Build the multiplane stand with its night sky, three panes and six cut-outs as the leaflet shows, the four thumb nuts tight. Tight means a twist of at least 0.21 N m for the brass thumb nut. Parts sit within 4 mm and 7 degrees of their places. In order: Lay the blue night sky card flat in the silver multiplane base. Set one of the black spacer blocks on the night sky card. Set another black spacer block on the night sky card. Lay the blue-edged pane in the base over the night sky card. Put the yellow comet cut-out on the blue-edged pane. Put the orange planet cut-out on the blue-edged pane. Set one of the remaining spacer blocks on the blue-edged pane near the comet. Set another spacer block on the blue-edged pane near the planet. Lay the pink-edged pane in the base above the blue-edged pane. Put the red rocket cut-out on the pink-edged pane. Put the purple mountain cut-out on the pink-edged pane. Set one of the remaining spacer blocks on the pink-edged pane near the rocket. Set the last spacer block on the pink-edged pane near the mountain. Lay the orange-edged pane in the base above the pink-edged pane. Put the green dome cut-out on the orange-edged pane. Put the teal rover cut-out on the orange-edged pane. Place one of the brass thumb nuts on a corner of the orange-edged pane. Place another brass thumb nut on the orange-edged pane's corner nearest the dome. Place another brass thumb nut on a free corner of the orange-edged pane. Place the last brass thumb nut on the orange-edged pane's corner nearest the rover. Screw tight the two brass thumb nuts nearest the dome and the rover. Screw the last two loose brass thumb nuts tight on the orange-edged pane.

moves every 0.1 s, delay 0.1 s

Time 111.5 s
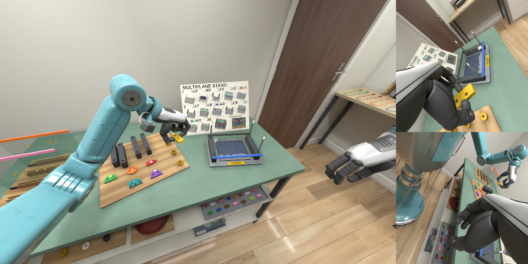C540 R597582299500600500400500505026t516526625i524567626m506568626e633544233 L482582339500600500423499437009t518471607i518437608m506455563e419581294 E504539

B501499500
L499500500 B506494500
B516486500
B527476500
B536468500
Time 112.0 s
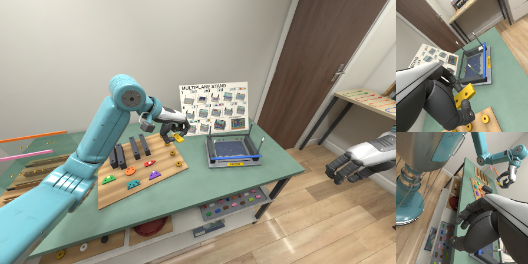C540 R597581299500600500400500505026t516526625i524567626m506568626e634544233 L482582339500600500423500437009t518471607i518437608m506455563e420582295 E504539

B541464501
B543463501
Lt499496498i501506497 B541464500
B536468500
B528475500
